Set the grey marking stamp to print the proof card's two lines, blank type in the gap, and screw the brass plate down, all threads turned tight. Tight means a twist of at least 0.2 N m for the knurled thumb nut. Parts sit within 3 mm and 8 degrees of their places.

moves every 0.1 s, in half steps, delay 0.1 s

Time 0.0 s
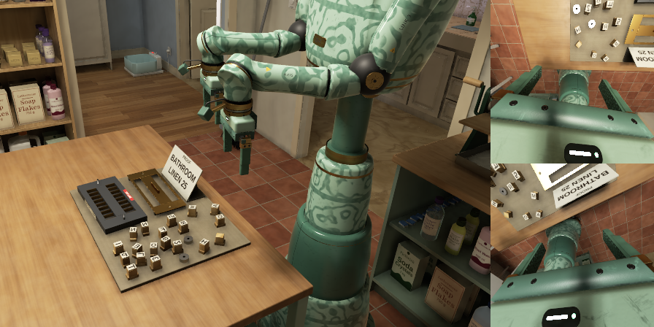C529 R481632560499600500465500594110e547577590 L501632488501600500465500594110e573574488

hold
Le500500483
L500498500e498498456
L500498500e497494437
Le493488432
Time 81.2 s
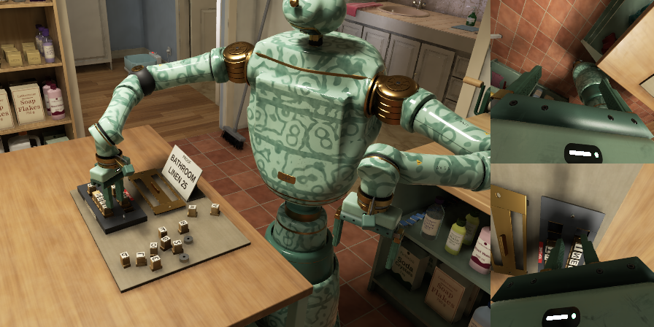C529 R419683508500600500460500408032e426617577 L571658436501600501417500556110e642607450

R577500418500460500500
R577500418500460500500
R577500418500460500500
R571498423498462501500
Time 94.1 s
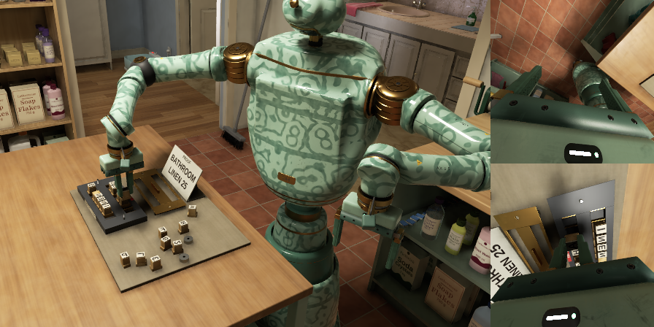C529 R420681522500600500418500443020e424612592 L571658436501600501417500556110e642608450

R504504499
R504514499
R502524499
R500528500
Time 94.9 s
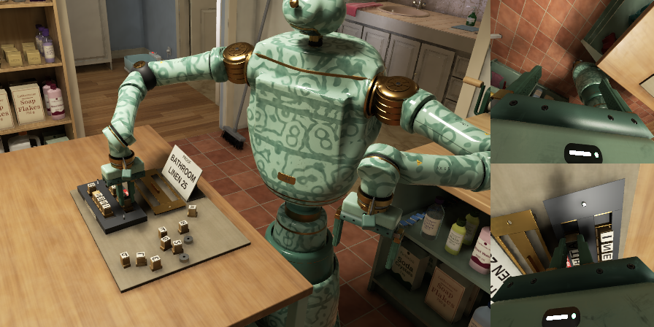C529 R421690522500600500418500443020e425615591 L571658436501600501417500556110e642608450

R501504502
hold
hold
R501500502500500500512
hold
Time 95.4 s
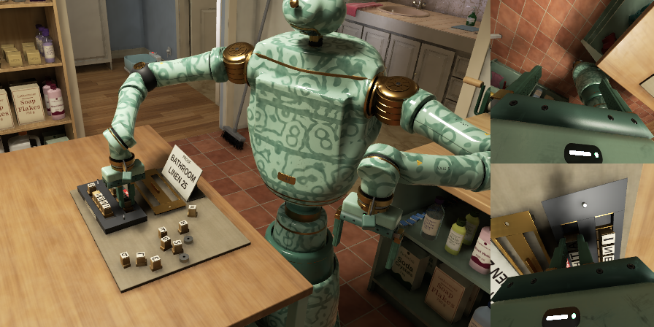C529 R421690522500600500418500443020e425615591 L571658436501600501417500556110e642608450

hold
hold
R500486500
R500464500
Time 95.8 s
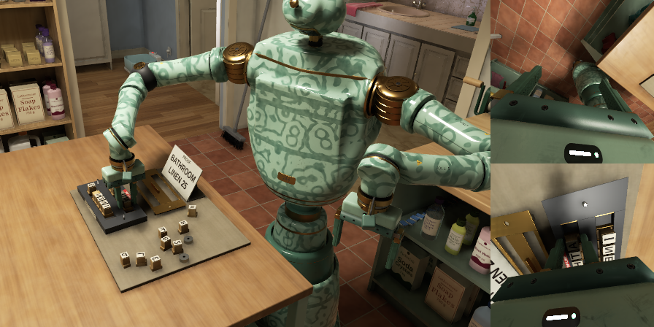C529 R421690522500600500418500443032e425615591 L571658436501600501417500556110e642608450

R504458499500494500500
R511470500500484500500
R523484499500466500500
R539494500500444500500
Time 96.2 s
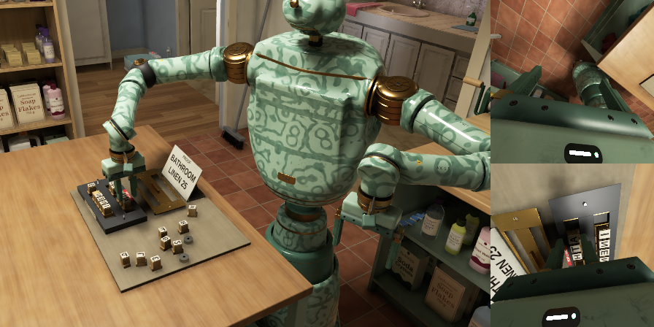C529 R422683522500600500423500436032e424613592 L571658436501600501417500556110e642608450

R552500501500424500500
R558500501500414500500e500500494
R562498499501408497500
R564498498501406497500
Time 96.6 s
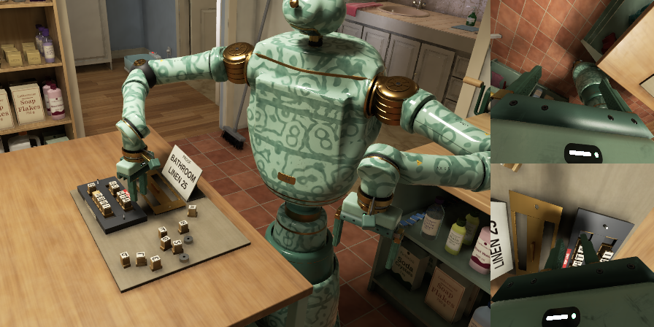C529 R433683522500600500469500405032e424613591 L571658436501600501417500556110e642608450

R565500500500406500500
R565500500500408500500
R563500501499408498500
R562500499499408498500
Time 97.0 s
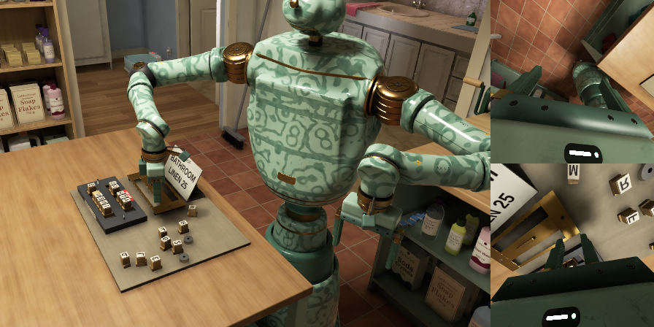C529 R447683521500600500538500407032e425616588 L571658436501600501417500556110e642608450

R562498499500408500500
R564498498500406500500
R560500500500410500500
R556500501500418500500
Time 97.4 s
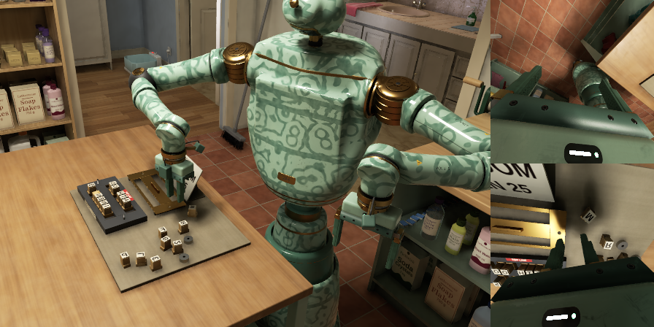C529 R460683521500600500588500453032e426620583 L571658436501600501417500556110e642608450

R546506501499434498500
R530516501499456498500
R517518500500476500500
R507510502
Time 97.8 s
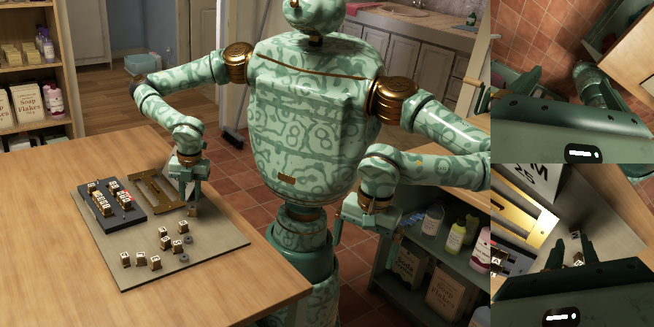C529 R469685521500600500600500494032e427623579 L571658436501600501417500556110e642608450

R502502499500498500500
hold
hold
R498510501500502500500
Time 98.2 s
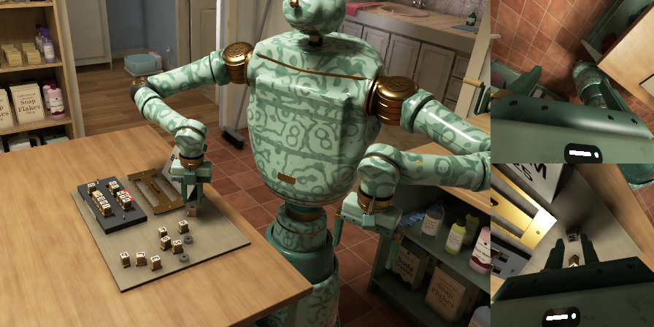C529 R469686521500600500600500497032e427623579 L571658436501600501417500556110e642608450

R498522501
R501534502500502500500
R501534502
R500522500
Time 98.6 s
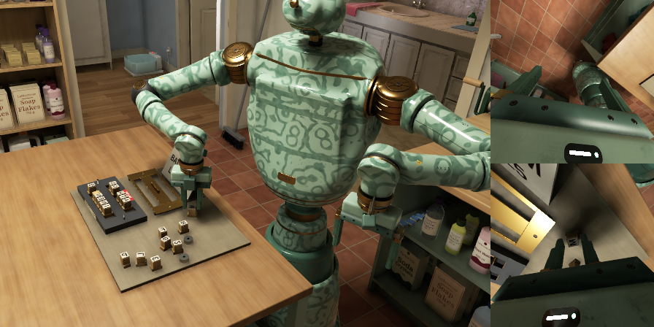C529 R469692521500600500600500495032e428627579 L571658436501600501417500556110e642608450

R500510500500500500477
hold
hold
hold
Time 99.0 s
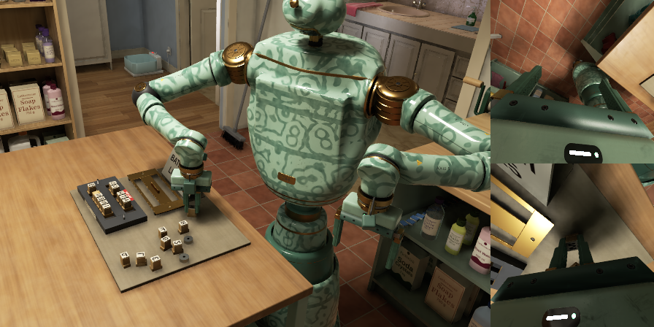C529 R469694521500600500600500495020e428627579 L571658436501600501417500556110e642608450

R500496500
R500482500
R500466500
R501454502
R499450503500502500500
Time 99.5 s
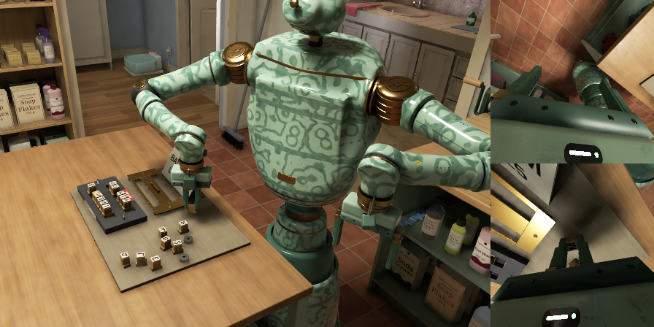C529 R469688521500600500600500495020e427624579 L571658436501600501417500556110e642608450

R491452504500510500500
R478460509500524500500
R456474519502546499500
R436486528502566499500
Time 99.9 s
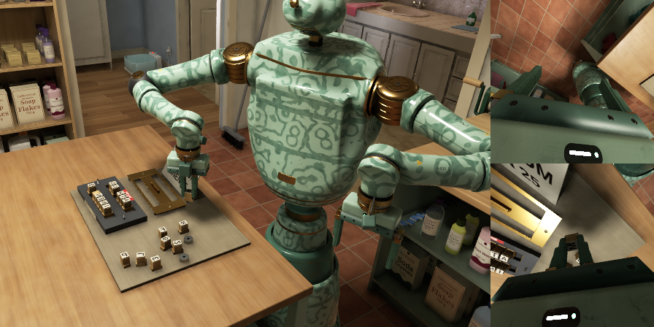C529 R466680522500600500598500483020e426620581 L571658436501600501417500556110e642608450

R423494533500582500500
R415498536501588502500
R413500536501592502500
R413500536501592502500
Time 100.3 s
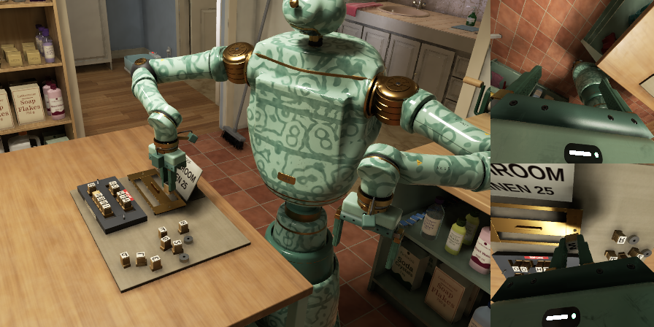C529 R447679530500600500564500423020e425612598 L571658436500600501417500556110e642608450

R412498539500592500500
R412498539500592500500
R412500539501592502500
R413500536501592502500
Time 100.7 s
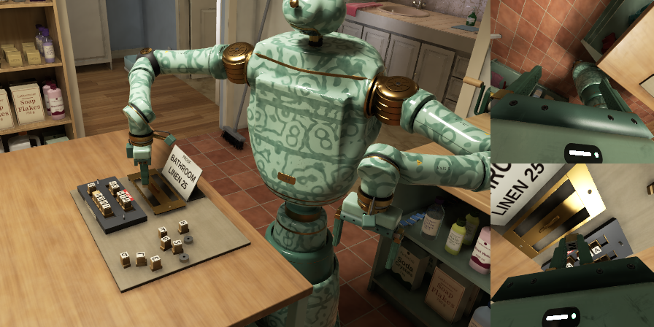C529 R428679538501600500500500400020e427608609 L571658436500600501417500556110e642608450

R413500536501592502500
R415500536501590502500
R420498536501586502500
R429500532501574502500
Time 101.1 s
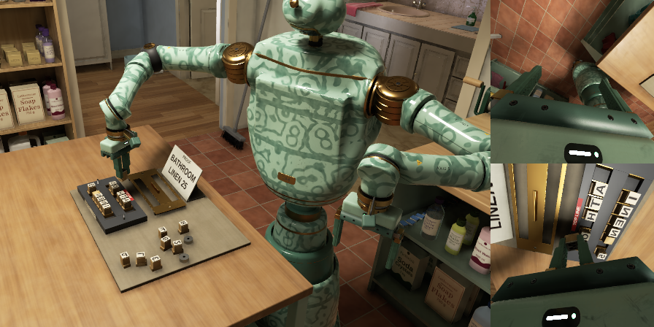C529 R410679546500600500438500422020e429605613 L571658436500600501417500556110e642608450

R447508523501556502500
R468516512501534502500
R487512505500516500500
R497504503
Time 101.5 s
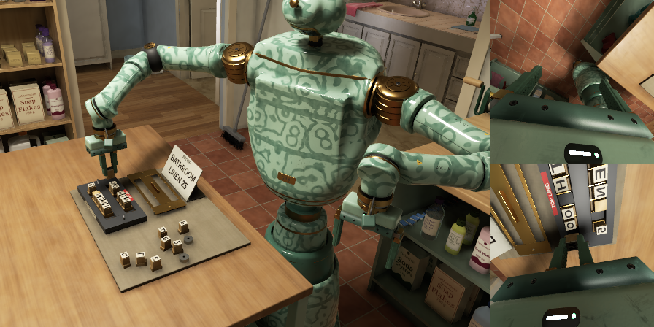C529 R402681549500600500418500443020e429606613 L571658436501600501417500556110e642608450

hold
hold
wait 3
R502500499
hold
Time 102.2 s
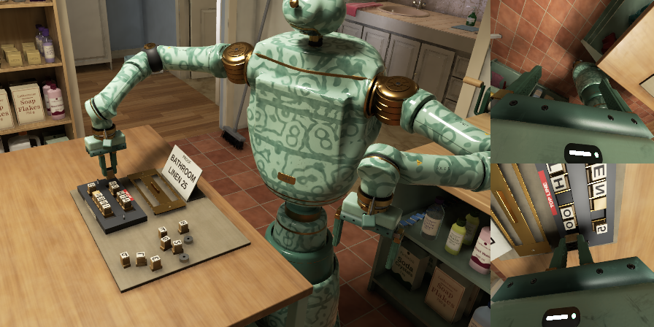C529 R402681549500600500418500443020e429606613 L571658436501600501417500556110e642608450

hold
R500498500
hold
R500500500
R502502499
R502510499
R502520499
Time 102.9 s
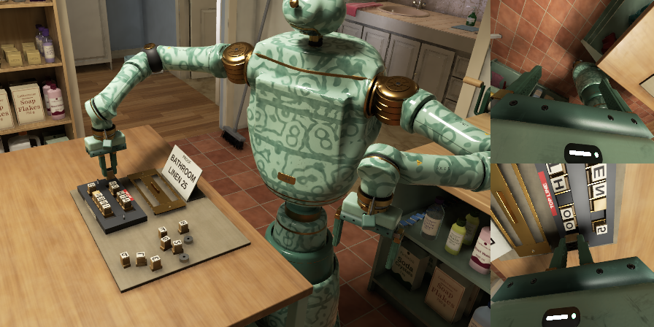C529 R402682549500600500418500443020e428606613 L571658436501600501417500556110e642608450

R500526500
R500526500
R500526500
R501524502
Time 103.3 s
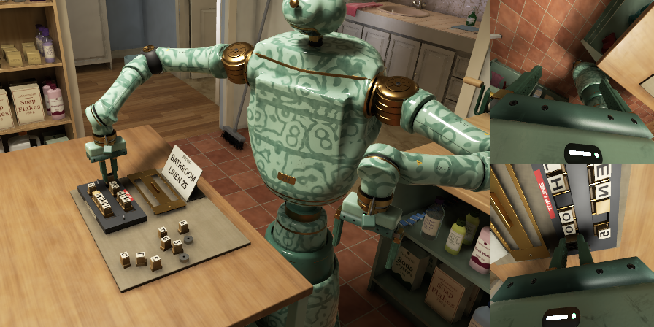C529 R402687549501600500418501443020e428608611 L571658436501600501417500556110e642608450

R501518502e498498494
hold
R500502500
hold
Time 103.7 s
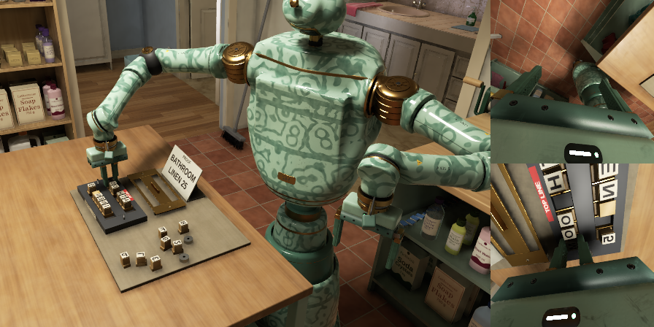C529 R402690549500600500418500443020e428608610 L571658436501600501417500556110e642607450

hold
R501498502500500500512
hold
hold
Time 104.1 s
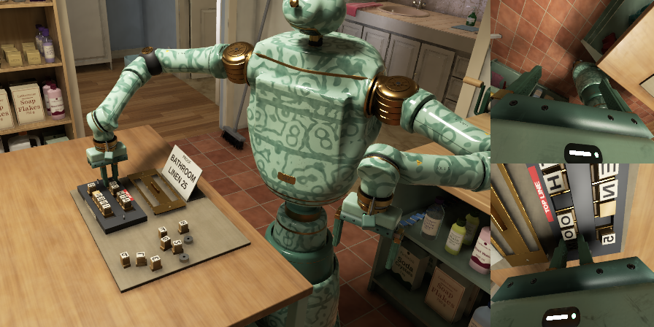C529 R402690549500600500418500443032e428608610 L571658436501600501417500556110e642607450

hold
R500488500
R500466500
R506458493
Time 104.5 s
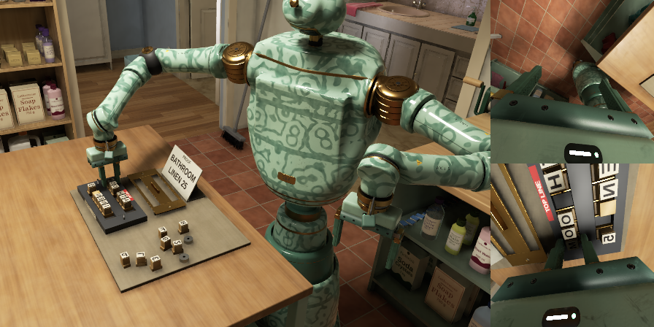C529 R402689549500600500418500443032e428607611 L571658436501600501417500556110e642607450

R513468484
R530484467500502500500
R549494444500506500500
R568498426500506500500
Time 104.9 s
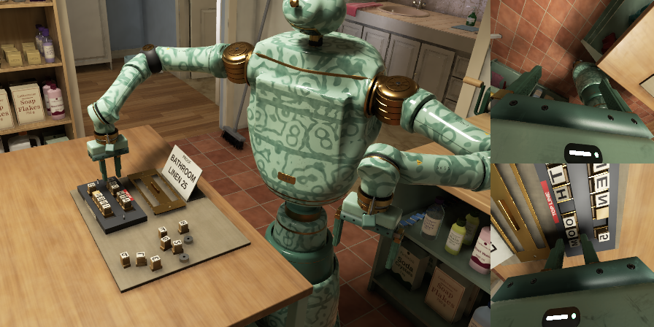C529 R406683544500600500417500444032e427607608 L571658436501600501417500556110e642607450

R578500415500506500500
R581500410500508500500
R582500409500508500500
R581500410500508500500
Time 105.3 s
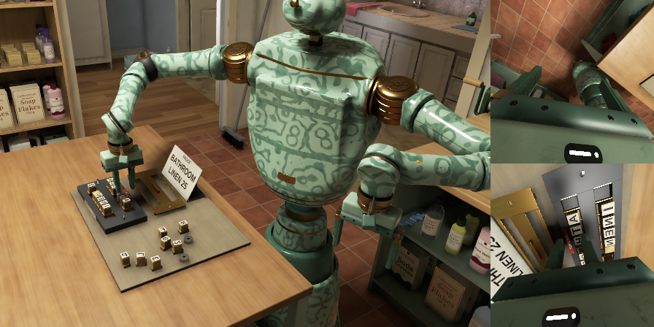C529 R420683528500600500414500448032e425611598 L571658436501600501417500556110e642607450

R581498410500508500500e498512408
R581498410500508500500
R581498410498506501500
R581500412498506501500
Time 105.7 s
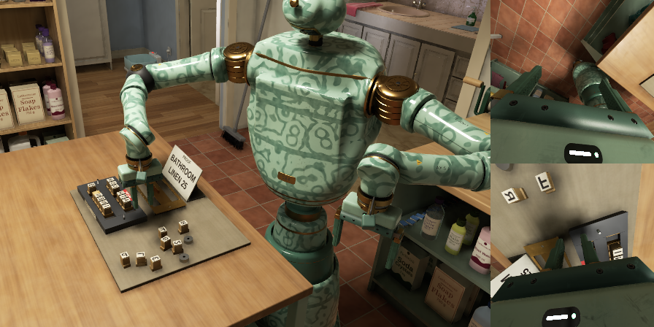C529 R440683506500600501411500454032e426615573 L571658436501600501417500556110e642607450

R581498412499508498500
R579498413499508498500
R574498419498506501500
R557506439498504501500
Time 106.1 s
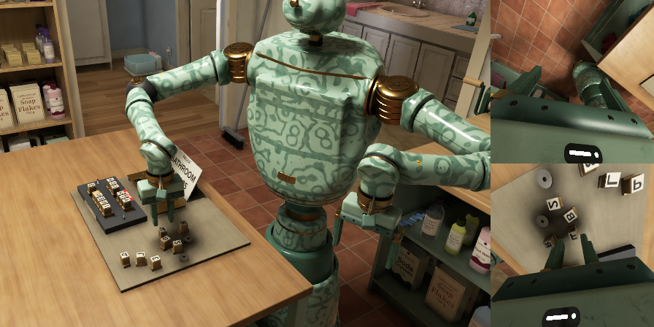C529 R457683487500600501409500459032e433617552 L571658436501600501417500556110e642607450

R540516459498504501500
R522518479
R508510493
hold
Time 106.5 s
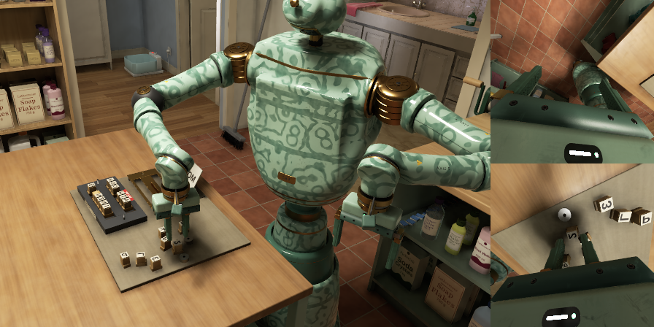C529 R464686479499600500408500461032e437619545 L571658436501600501417500556110e642607450

hold
hold
hold
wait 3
R498510501500498500500
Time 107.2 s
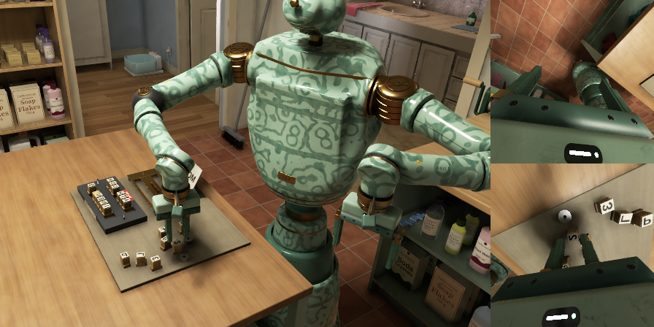C529 R464686479500600500408499461032e437619545 L571658436501600501417500556110e642607450

R498522501
R500532500500498500500
R500534500
R501524502
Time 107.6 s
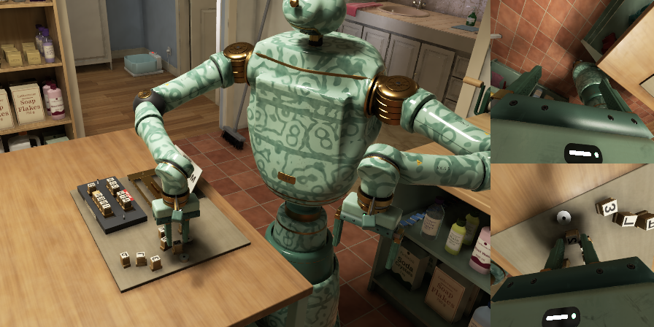C529 R464691479500600500408500460032e438623545 L571658436501600501417500556110e642607450

R501508502500500500477
hold
hold
R500500500
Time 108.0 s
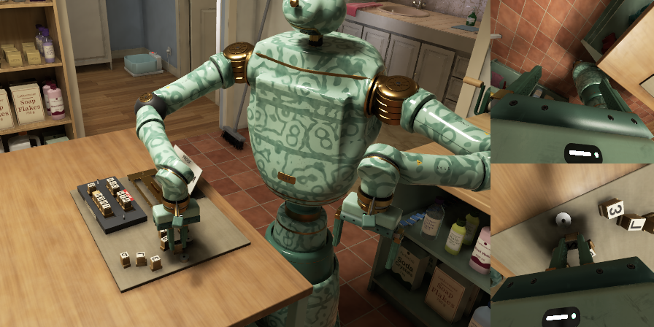C529 R464693479500600500409500460020e438624545 L571658436501600501417500556110e642607450

R500498500
R500484500
R500466500
R500454500
R499448503
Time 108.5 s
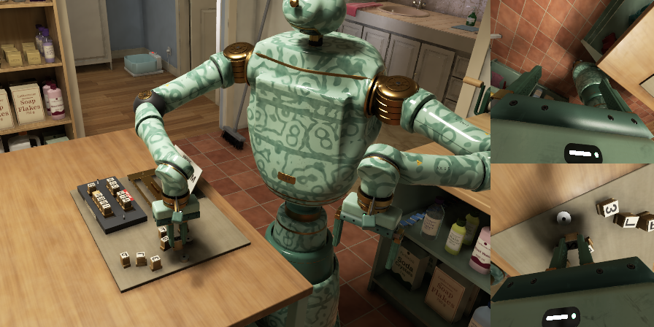C529 R464689479500600500409500460020e438622545 L571658436501600501417500556110e642607450

R490452508500510500500
R479460517500526500500
R459474533500548500500
R442486549502570499500
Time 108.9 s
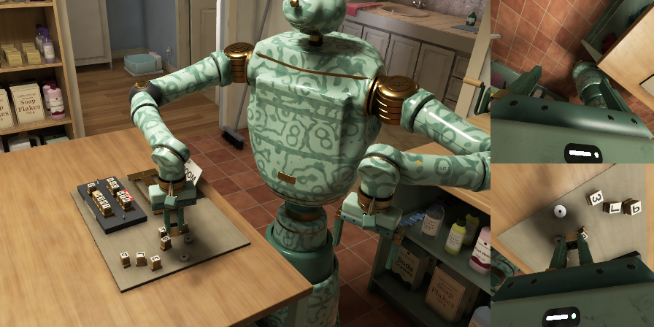C529 R459679483499600499402499478020e433615550 L571658436500600501417500556110e642607450

R428494558502584499500
R422498563500592500500
R420498564500594500500
R420500564500596500500
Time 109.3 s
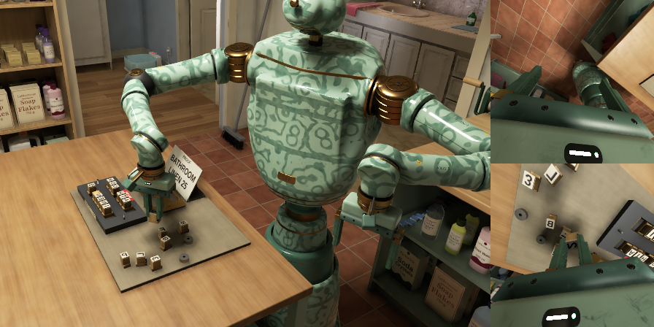C529 R443679496500600500410500543020e426611565 L571658436500600501417500556110e642607450

R418500565500598500500
R419498566500596500500
R419498566502596499500
R420500564502596499500
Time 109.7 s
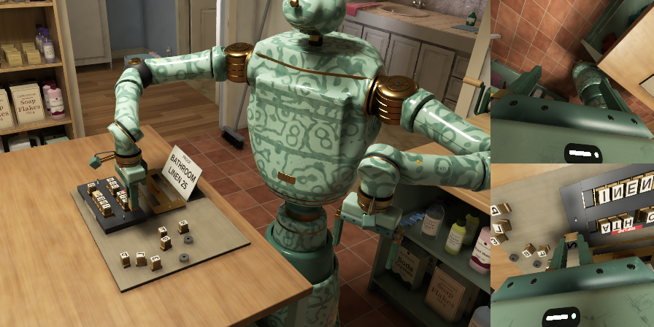C529 R425679510501600500461500592020e423608580 L571658436500600501417500556110e642607450

R420500564501596502500
R420498564501596502500
R419498566501596502500
R421500566501594502500
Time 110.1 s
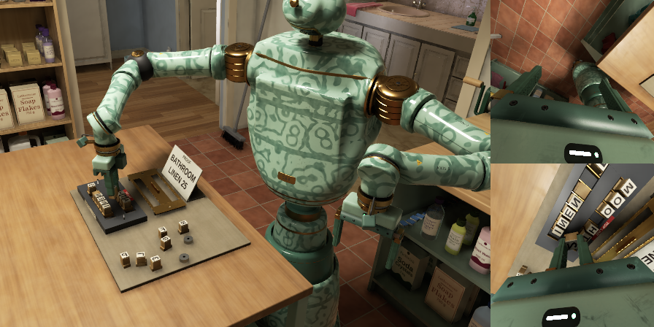C529 R408678524500600500531500595020e423605592 L571658436500600501417500556110e642607450

R425500560501590502500
R433500554501580502500
R452508541500558500500
R471516524500536500500
